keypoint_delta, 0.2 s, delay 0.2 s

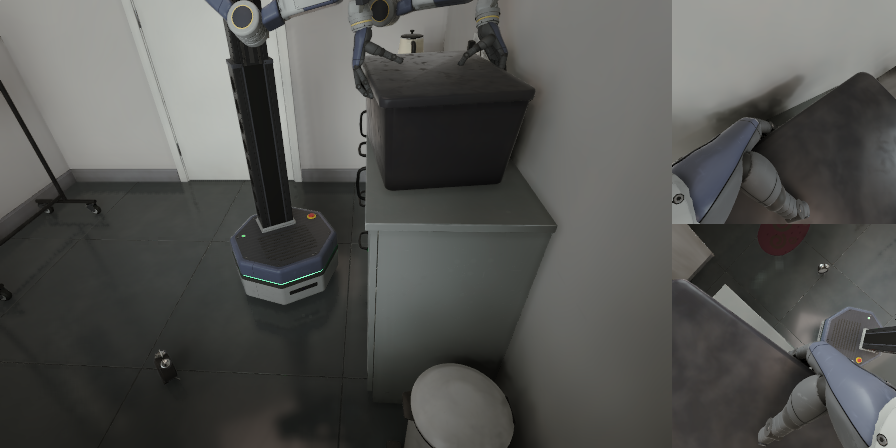R 123 277 1058, 74 65 -16, -67 71 -20, 96, tips 15 -12 123, 21 105 124, 4 106 125, -12 107 121, -28 104 102. L 388 283 1076, -58 70 -41, -81 -52 26, 96, tips 16 10 122, 21 -109 123, 4 -109 124, -13 -107 122, -28 -104 102. Camera 1353, -2 59 81, 100 4 0

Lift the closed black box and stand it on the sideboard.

R513502502502483506528484506t500500500i499477504m500471502r500500500 L485511492497489506477492503t495498500i501518504m500535500r501515503l500500500
